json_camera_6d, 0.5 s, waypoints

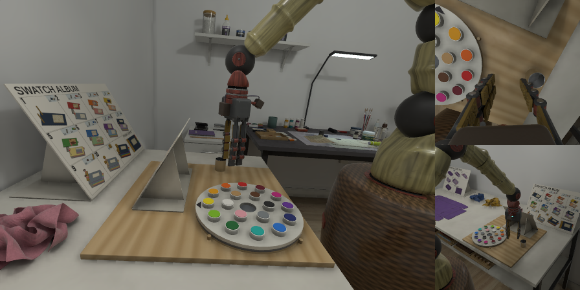R 40 34 646, -8 96 27, -44 -28 85, 50. Base. Camera 299, 8 -96 -28
{"arm": {"position": [0.040, 0.034, 0.646], "rotation": [-0.897, 0.052, -0.440, -0.436, -0.281, 0.855], "gripper": 0.050}, "base": [0.000, 0.000, 0.000]}

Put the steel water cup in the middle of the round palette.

{"arm": {"position": [0.014, 0.017, 0.705], "rotation": [-0.896, 0.053, -0.440, -0.435, -0.293, 0.851], "gripper": 0.050}, "base": [0.000, 0.000, 0.000]}
